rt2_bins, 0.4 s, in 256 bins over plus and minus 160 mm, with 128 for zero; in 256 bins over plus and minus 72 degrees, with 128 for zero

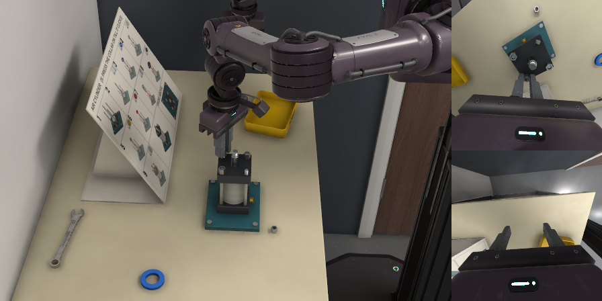R 435 -327 946, 0 0 -100, -100 0 0, 69. L 465 133 999, 0 0 -100, 56 83 0, 12. Base. Camera 424 1305 1995, 2 -76 -65, -100 -4 2

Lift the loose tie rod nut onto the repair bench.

0 128 128 128 128 128 128 94 129 133 140 128 128 118 255 128 128 128
